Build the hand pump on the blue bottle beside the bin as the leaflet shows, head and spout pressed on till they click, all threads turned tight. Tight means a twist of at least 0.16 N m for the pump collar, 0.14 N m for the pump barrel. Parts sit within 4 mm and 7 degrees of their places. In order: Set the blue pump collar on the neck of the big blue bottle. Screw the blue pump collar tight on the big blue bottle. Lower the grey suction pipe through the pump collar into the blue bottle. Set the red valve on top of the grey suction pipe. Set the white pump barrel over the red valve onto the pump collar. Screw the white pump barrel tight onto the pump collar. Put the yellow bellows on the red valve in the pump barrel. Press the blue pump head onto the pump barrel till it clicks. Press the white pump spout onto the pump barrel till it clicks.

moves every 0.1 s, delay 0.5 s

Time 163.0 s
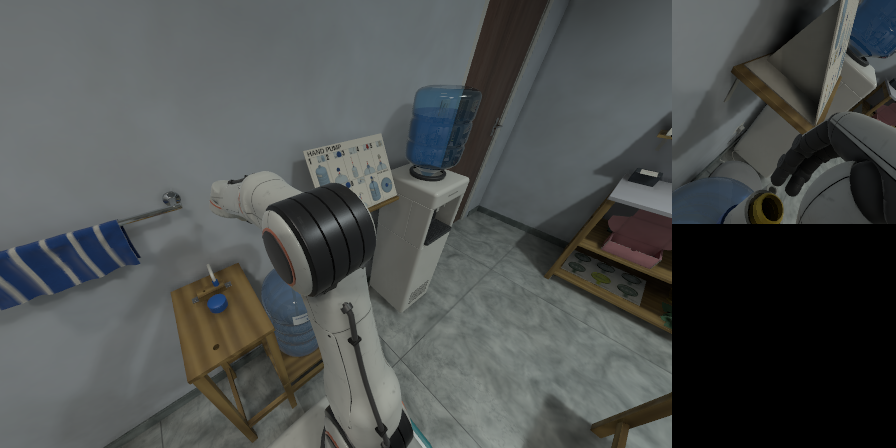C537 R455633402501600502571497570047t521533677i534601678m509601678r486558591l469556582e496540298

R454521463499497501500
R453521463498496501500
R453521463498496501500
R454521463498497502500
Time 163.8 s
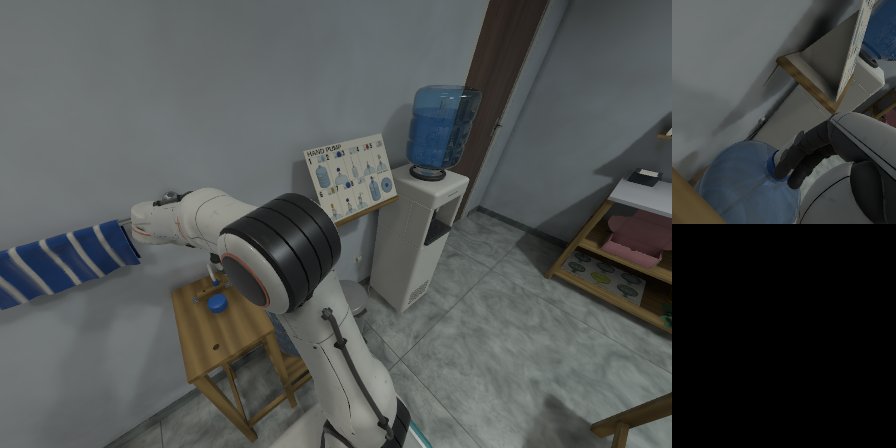C537 R421637376501600502566498575068t521522677i534611678m509611678r486557594l470555584e487542294

R497524497
R501512500
hold
hold
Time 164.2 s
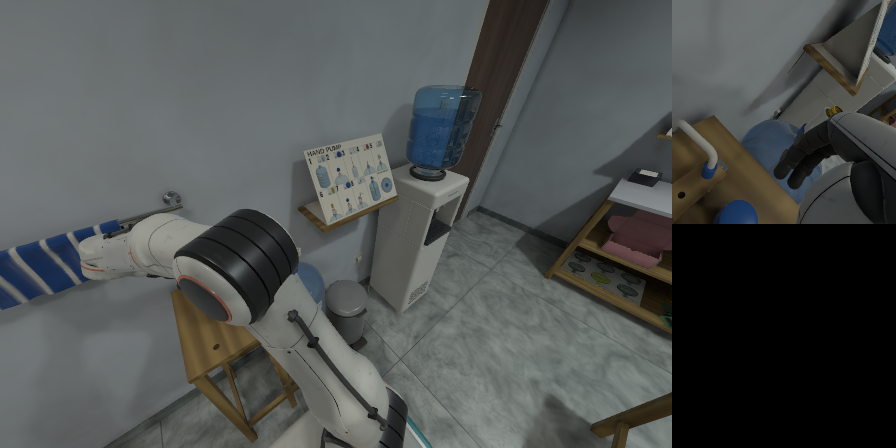C536 R401648361501600501562498578068t521522677i534611678m509611678r486557594l470555584e473548294

hold
hold
hold
R502499500
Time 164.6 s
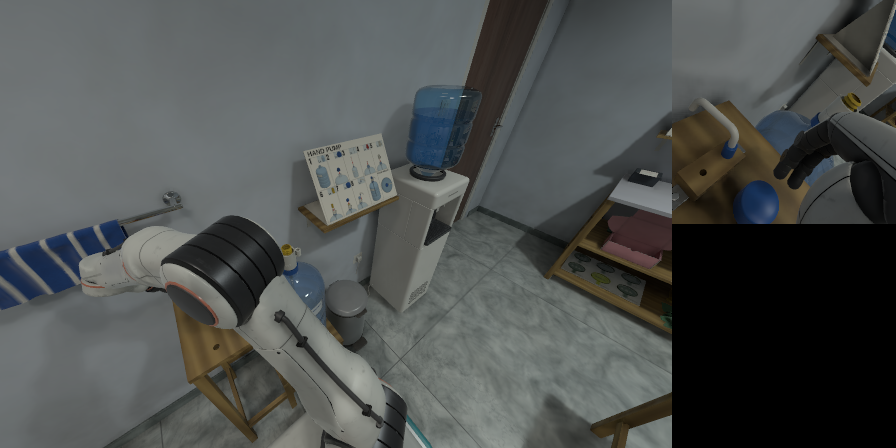C537 R400655360500600501562499579068t521522677i534611678m509611678r486557594l470555584e471549294

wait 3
R502505505
R502511509
R502517510499500500500
R502520507
R502520503
